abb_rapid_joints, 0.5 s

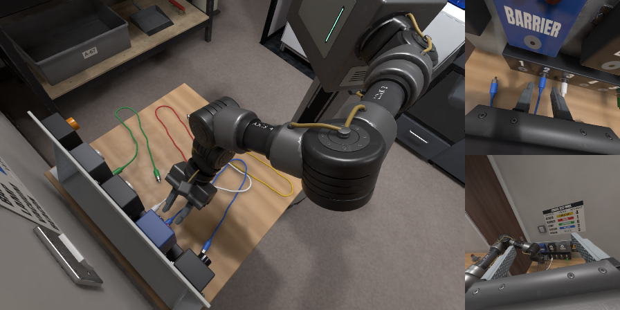R joints 115 40 -51 141 -61 -20 -23, 410 -42 544, 57 82 -7, 81 -58 -8, 110. L joints 102 41 -123 105 -70 -37 10, 603 411 67, 51 37 -77, 59 -80 1, 34. Torso joints 697. Base. Camera 592 605 699, -23 -45 -86, -96 23 14
T_ROB_R: MoveAbsJ [114.9,39.7,-51.5,141.3,-61.1,-19.7,-23.1], vmax, fine, tool0;
T_ROB_R: g_MoveTo 110.0;
T_ROB_L: MoveAbsJ [102.0,41.3,-123.3,105.1,-69.5,-36.7,10.3], vmax, fine, tool0;
T_ROB_L: g_MoveTo 33.6;
Set_torso [696.7];
Set_base [0.0,0.0,0.0];

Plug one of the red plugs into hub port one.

T_ROB_R: MoveAbsJ [114.9,39.6,-51.6,141.3,-61.2,-19.8,-23.0], vmax, fine, tool0;
T_ROB_L: MoveAbsJ [109.2,18.7,-133.6,97.1,-79.4,-3.3,58.8], vmax, fine, tool0;
